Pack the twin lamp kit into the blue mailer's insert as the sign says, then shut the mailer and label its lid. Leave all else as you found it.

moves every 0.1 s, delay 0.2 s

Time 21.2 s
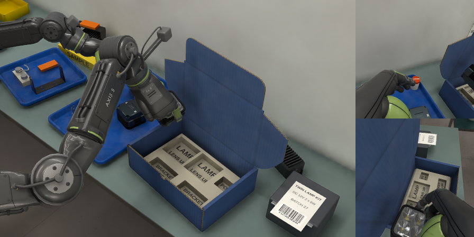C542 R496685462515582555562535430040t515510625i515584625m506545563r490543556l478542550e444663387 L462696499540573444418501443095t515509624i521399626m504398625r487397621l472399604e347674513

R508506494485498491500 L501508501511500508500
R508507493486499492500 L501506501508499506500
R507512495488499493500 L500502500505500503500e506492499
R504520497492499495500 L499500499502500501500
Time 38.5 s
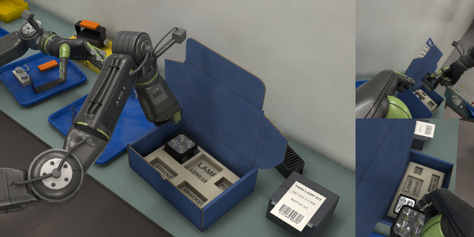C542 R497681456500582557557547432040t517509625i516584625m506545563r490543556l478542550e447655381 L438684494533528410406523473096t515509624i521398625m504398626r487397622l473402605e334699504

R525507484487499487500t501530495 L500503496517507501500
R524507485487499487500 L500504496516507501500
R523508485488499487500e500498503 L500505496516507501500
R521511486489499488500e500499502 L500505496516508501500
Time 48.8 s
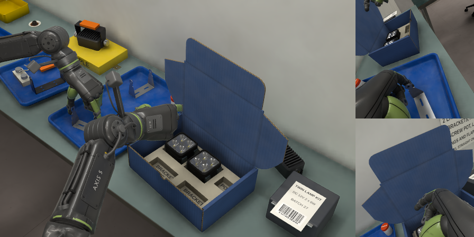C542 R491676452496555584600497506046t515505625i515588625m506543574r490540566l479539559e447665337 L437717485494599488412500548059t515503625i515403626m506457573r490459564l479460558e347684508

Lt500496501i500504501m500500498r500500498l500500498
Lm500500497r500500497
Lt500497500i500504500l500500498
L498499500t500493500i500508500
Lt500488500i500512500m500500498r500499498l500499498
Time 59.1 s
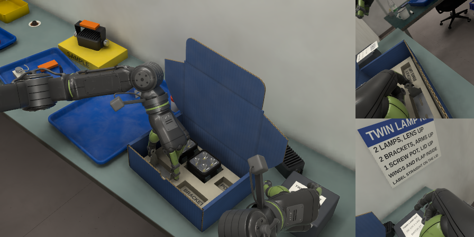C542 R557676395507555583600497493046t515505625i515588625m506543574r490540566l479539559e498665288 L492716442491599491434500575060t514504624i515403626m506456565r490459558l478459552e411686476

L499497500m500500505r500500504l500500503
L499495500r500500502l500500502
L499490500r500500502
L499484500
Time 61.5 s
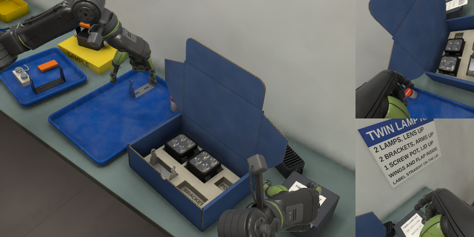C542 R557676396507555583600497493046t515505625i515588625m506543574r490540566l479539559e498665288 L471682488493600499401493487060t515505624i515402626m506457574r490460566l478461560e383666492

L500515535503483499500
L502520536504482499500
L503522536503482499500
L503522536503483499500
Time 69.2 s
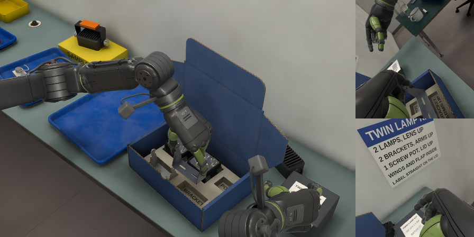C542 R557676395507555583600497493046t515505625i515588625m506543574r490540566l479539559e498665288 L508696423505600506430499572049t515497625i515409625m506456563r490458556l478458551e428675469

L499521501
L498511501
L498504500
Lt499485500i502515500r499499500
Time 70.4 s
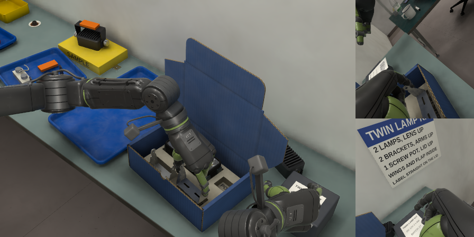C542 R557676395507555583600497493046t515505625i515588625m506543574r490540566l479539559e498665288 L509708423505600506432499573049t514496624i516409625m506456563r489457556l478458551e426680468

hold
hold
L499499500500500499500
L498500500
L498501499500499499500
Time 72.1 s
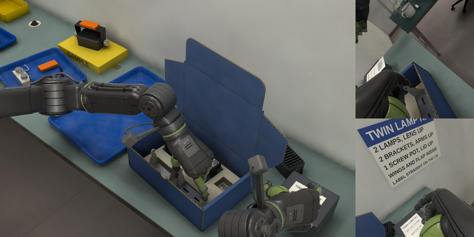C542 R557676395507555583600497493046t515505625i515588625m506543574r490540566l479539559e498665288 L508711422508599507431500572049t515497625i515409625m506456563r489457556l478458551e425682468

L498505501
L498507501
L499507501
L499504500
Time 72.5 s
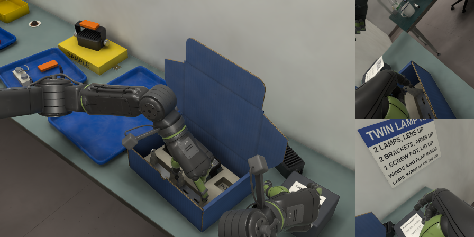C542 R557676395507555583600497493046t515505625i515588625m506543574r490540566l479539559e498665288 L508713422508599507431500572049t516497625i515409625m506456563r489457556l478458551e424683468

L499501500500501500500
hold
hold
Lt500489500i501511500
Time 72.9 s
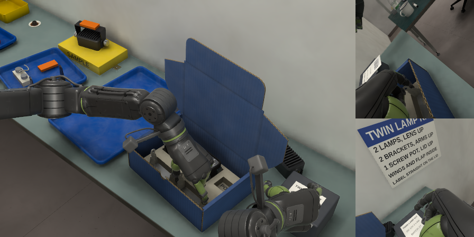C542 R557676395507555583600497493046t515505625i515588625m506543574r490540566l479539559e498665288 L508715422508599507432500573049t516497625i515409625m506456563r489457556l478458551e424684468

Lt500496500i500504500
Lt500501500i500499500
Lt500503500i500497500
Lt500505500i500495500
Lt500506500i500494500m500501505r500502503l501502503
Lt500504500i500496500m500500506r500501503l500501503
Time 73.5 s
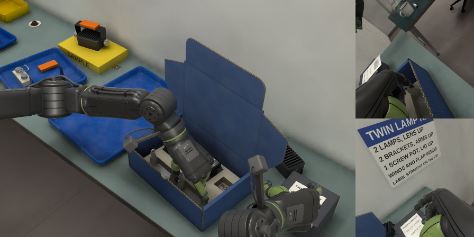C542 R557676395507555583600497493046t515505625i515588625m506543574r490540566l479539559e498665288 L508715422508599507432500573053t516499624i515407625m506456563r489457556l478458551e424684468

Lm500500506r500502507l501502506
Lm500500506r500500504l500501503
L499498500m500501505r500500502l501502503
L499495500r500500502l501501503
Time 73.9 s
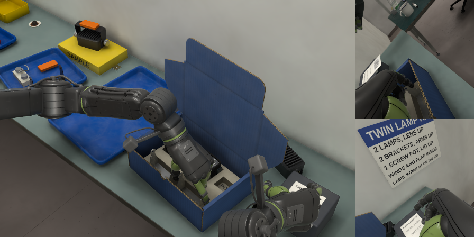C542 R557676395507555583600497493046t515505625i515588625m506543574r490540566l479539559e498665288 L508715422508599507432500573061t515504624i515402625m506456569r490459561l478460555e424684468

L498490500m500500502
L498485500r500500502
L499478501r500500502l500500501
L498472502499499500500
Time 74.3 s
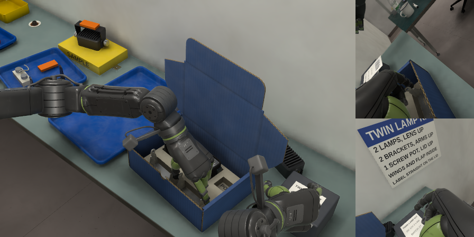C542 R557676395507555583600497493046t515505625i515588625m506543574r490540566l479539559e498665288 L508713422508599507432500573060t515504624i515402625m506457574r490459564l479461559e425683468

L493472509498497500500r500501501
L488476520497494500500e489490515
L481482532495490500500e476495522
L476488541493487499500e465500525
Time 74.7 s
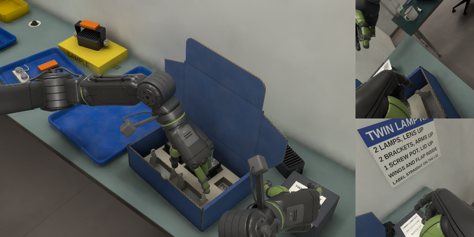C542 R557676395507555583600497493046t515505625i515588625m506543574r490540566l479539559e498665288 L506702425507600506429501571060t515504624i515402625m506457574r490460566l478461559e423678472

L473491546493485499500
L472490547493485499500
L472491547492485500500
L473491547492485500500
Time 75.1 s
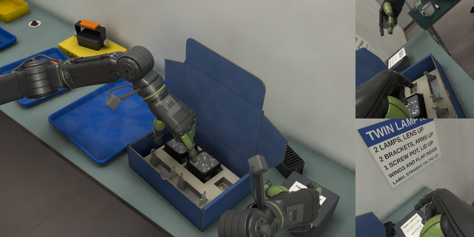C542 R557676396507555583600497493046t515505625i515588625m506543574r490540566l479539559e498665288 L496696443508600498417508554060t515504624i515402625m506457574r490460566l478461559e406678483

L473491546493485499500
L472491546493485499500
L472491546493485499500
L474491546493485499500
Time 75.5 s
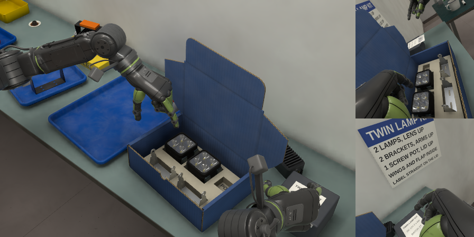C542 R557676396507555583600497493046t515505625i515588625m506543574r490540566l479539559e498665288 L484693463511599488407514532060t515504624i515402625m506457574r490460566l478461559e386676489

L477492545493485500500
L482495544493485500500
L497502541493484500500
L513509537493484500500
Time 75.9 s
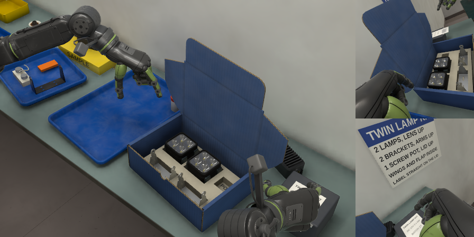C542 R557676396507555583600497493046t515505625i515588625m506543574r490540566l479539559e498665288 L474689483516597481402517508060t515504624i515402625m506457574r490460566l478461559e372672491

L526515533493484501500
L532518531494484501500
L533517529495484501500
L531516527495485501500
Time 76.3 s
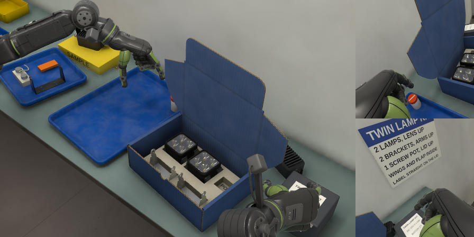C542 R557676396507555583600497493046t515505625i515588625m506543574r490540566l479539559e498665288 L481694500521594474403516482060t515504624i515402625m506457574r490460566l478461559e380675490

L524511520496488500500
L515507511498492500500
L507502504
hold
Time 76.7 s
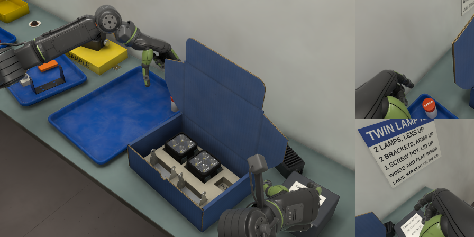C542 R557676396507555583600497493046t515505625i515588625m506543574r490540566l479539559e498665288 L493701511525592471408513462060t515504624i515402625m506457574r490460566l478461559e391677488

L500499499
hold
L500500498t499494500i500507500
L501503497t499488500i500513500
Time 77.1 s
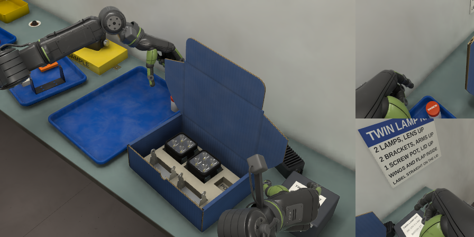C542 R557676396507555583600497493046t515505625i515588625m506543574r490540566l479539559e498665288 L494701512526592472409513460060t515504624i515402625m506457574r490460566l478461559e392677487

L503507495t500488500i500512500
L505512493t500489500i500512500
L507516492t500489500i500511500
L507518492501499500500t500490500i500505500
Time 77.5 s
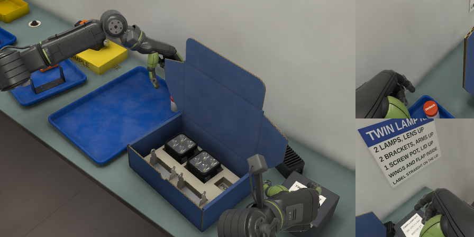C542 R557676396507555583600497493046t515505625i515588625m506543574r490540566l479539559e498665288 L496705510526592471409513460040t515491624i515416625m506457574r490460566l478461559e393678487

L506517492t500498500i500504500e503504497
L504514493t500498500
L503511496500500500500t500501500
L502509496t501494499i501506499m500500499r500500499l501499499
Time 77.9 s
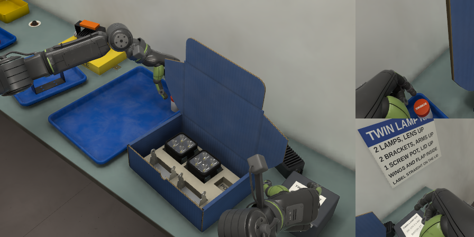C542 R557676396507555583600497493046t515505625i515588625m506543574r490540566l479539559e498665288 L498712507526593472409513460029t515484625i515423625m506457574r490460566l478461559e394681485

L501505497t500498500i500503500m500500499r501500500l500499500
L500502498t500493499i500507499m500500498r500500499l500500499
Lt500501500i500497500m500500501r500500501l500500501
hold
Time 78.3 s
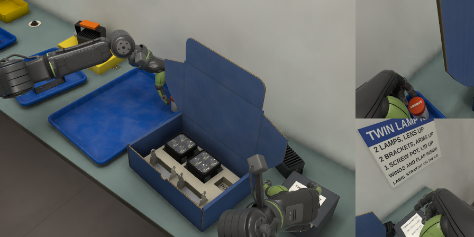C542 R557676396507555583600497493046t515505625i515588625m506543574r490540566l479539559e498665288 L499716506525593472409513460023t515480624i515428625m506457573r490460565l478461559e395682484

Li500496501
hold
hold
hold
L500498499
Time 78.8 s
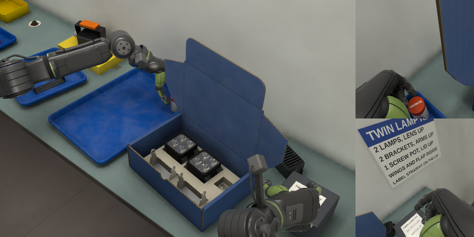C542 R557676396507555583600497493046t515505625i515588625m506543574r490540566l479539559e498665288 L499716506526593472409513460026t515482624i515425626m506457574r490460566l478461560e395682484

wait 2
L499499499
hold
Lt500495500i500505500
hold
Lt500495500i500506500
Lt500496500i500506500
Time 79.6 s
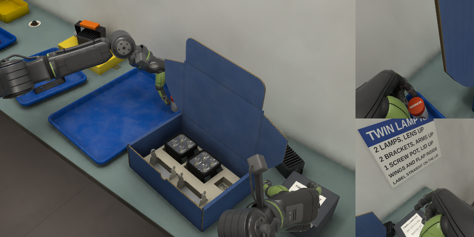C542 R557676396507555583600497493046t515505625i515588625m506543574r490540566l479539559e498665288 L500716506526593472409513460021t515478624i515428626m506457574r490460566l478461560e395682484

hold
Lt500501500i500502499
Lt500496499i500506498m500500499r500500499l500500499
Lt501491498i501510497m500500497r500500497l501500497
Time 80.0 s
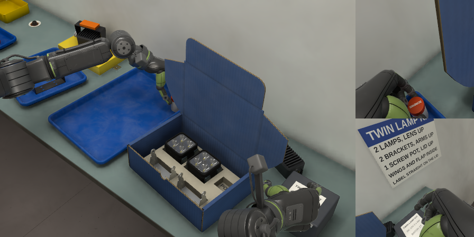C542 R557676396507555583600497493046t515505625i515588625m506543574r490540566l479539559e498665288 L499716506526593472409513460018t515477624i515431626m506457574r490460566l478461560e395682484

Lt501488498i501510498
Lm500500497r500500497l501499497
Li501510498m500500497r500500497l501500498
Lm500500497r500500497l500500498
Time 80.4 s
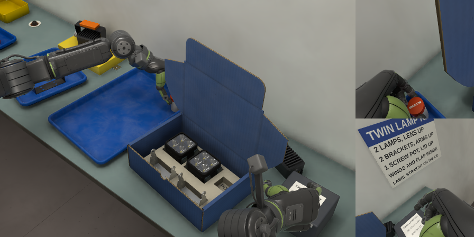C542 R557676396507555583600497493046t515505625i515588625m506543574r490540566l479539559e498665288 L499716506525593472409513460016t515475624i515433625m506457571r490460563l479460557e395682484

Lm500500497r500500497l500500498
hold
Lm500500497r500499497l500499498
L499496499
L499492499m500500497r500499498l500499498
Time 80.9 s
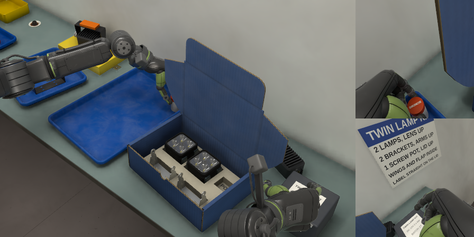C542 R557676396507555583600497493046t515505625i515588625m506543574r490540566l479539559e498665288 L499716506526593472409513460016t515475624i515433625m506456567r490460559l479460554e395682484

L499484499
L499477499m500499498r500499499
L497472498500499500500
L494471495
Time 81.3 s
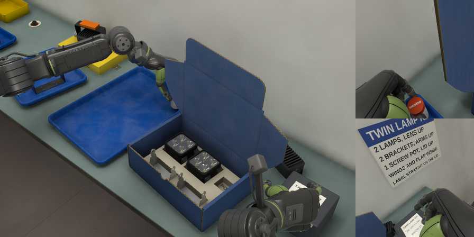C542 R557676396507555583600497493046t515505625i515588625m506543574r490540566l479539559e498665288 L499710506526593472409513460016t515475624i515433625m506456564r490459557l478459552e395680485

L486474488500497499500t500489497m500499499r499499499l500499499
L476478480500494499500
L468482474500492499500
L464483470500491498500
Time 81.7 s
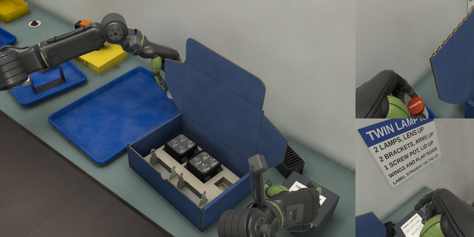C542 R557676396507555583600497493046t515505625i515588625m506543574r490540566l479539559e498665288 L494699501528592474412514455016t515475624i515433625m506455563r490458556l478458551e387677488

L466486468500491499500
L473488467500491499500
L489490465499492499500
L508494463499494500500
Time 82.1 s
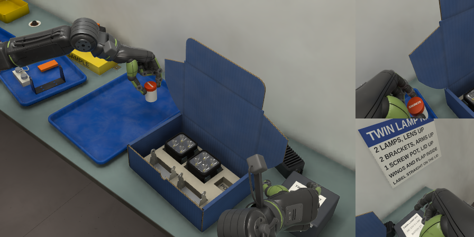C542 R557676396507555583600497493046t515505625i515588625m506543574r490540566l479539559e498665288 L480693487533592478419516444016t515475624i515433625m506455563r490458556l478458551e371674490

L523496462500495501500
L532498461500495501500
L535498461500496501500
L535498461500496501500e554509484
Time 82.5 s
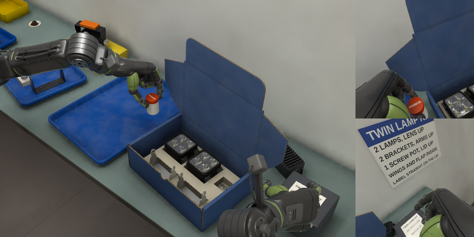C542 R557676396507555583600497493046t515505625i515588625m506543574r490540566l479539559e498665288 L488691471535592480424515437016t515475624i515433625m506455563r490458556l478458551e385681487

L535498461500496501500e552505481
L534498461500496500500e550504477
L535498461500496500500e549502473
L534499462500496501500e547499471
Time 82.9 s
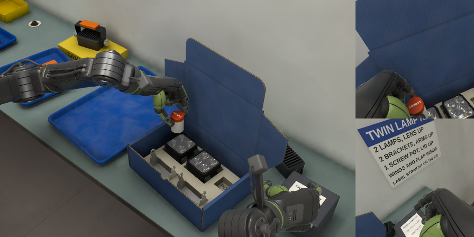C542 R557676396507555583600497493046t515505625i515588625m506543574r490540566l479539559e498665288 L504691454535592482428514432016t515475624i515433625m506455563r490458556l478458551e409684478

L534499462500496500500e544497468
L533499463501495500500e540495467
L530503467501496500500e533495469
L523511474500497500500
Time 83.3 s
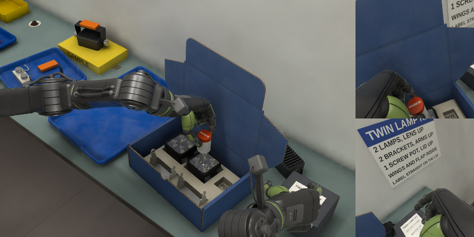C542 R557676395507555583600497493046t515505625i515588625m506543574r490540566l479539559e498665288 L520691437535593484433513427016t515475624i515433625m506455563r490458556l478458551e428682465

L514521483
L506530493500499499500
L501530499
L499521500
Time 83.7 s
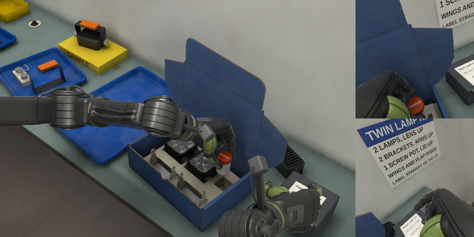C542 R557676395507555583600497493046t515505625i515588625m506543574r490540566l479539559e498665288 L528700429535593486435513425016t515475624i515433625m506455563r490458556l478458551e434685456

L499511501
L499504501
hold
hold
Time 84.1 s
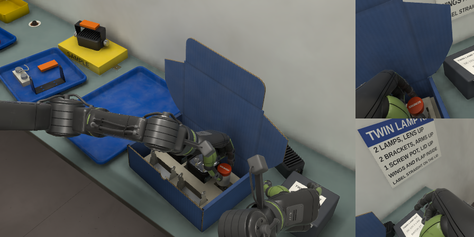C542 R557676395507555583600497493046t515505625i515588625m506543574r490540566l479539559e498665288 L528707429535593486435513425016t515475624i515433625m506455563r490458556l478458551e432688456

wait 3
L498498501
hold
L498499501
hold
hold
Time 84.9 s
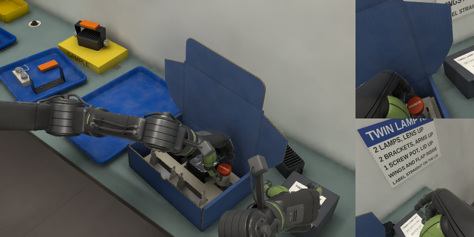C542 R557676395507555583600497493046t515505625i515588625m506543574r490540566l479539559e498665288 L528707429535592486435513425016t515475624i515433625m506455563r490458556l478458551e432688456

L499499500
L499500500
L500501500
L500502500501500500500
L500503500
L500503500
